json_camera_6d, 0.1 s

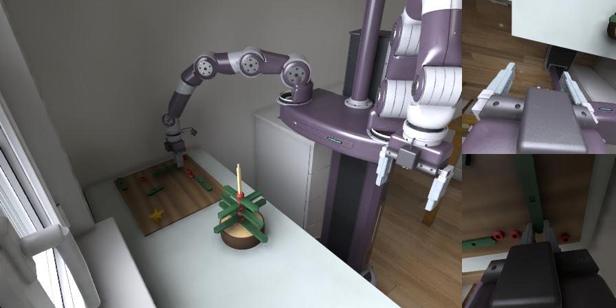R -236 38 1329, 5 85 52, -56 -41 72, 21. L 367 75 616, 6 85 52, -58 -39 72, 94. Base. Camera 1529, -6 -85 -52
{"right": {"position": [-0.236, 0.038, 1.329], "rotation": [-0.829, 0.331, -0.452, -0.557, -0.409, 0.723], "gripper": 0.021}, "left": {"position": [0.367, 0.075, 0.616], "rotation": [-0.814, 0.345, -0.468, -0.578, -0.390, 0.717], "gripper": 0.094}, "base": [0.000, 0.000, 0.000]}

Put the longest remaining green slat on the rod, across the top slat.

{"right": {"position": [-0.218, 0.025, 1.295], "rotation": [-0.841, 0.322, -0.435, -0.538, -0.413, 0.735], "gripper": 0.012}, "left": {"position": [0.367, 0.076, 0.616], "rotation": [-0.814, 0.345, -0.468, -0.578, -0.392, 0.716], "gripper": 0.094}, "base": [0.000, 0.000, 0.000]}
